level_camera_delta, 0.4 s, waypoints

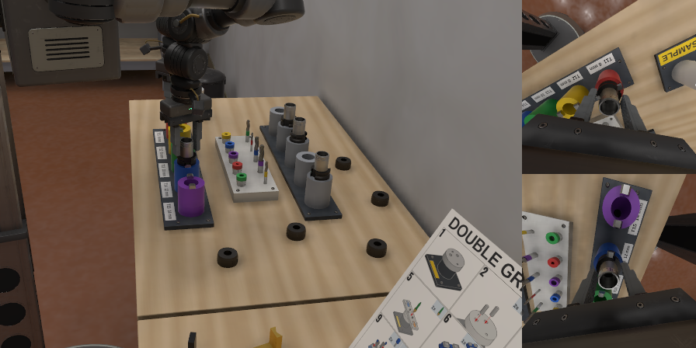R -141 615 1258, 0 100 0, -80 0 -60, 43. L -204 614 1554, 0 100 0, 48 0 88, 43. Base. Camera 738, 3 47 88, 100 -6 0

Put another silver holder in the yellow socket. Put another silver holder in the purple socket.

R509458499500492500507 L510459499500513500507 B500500500
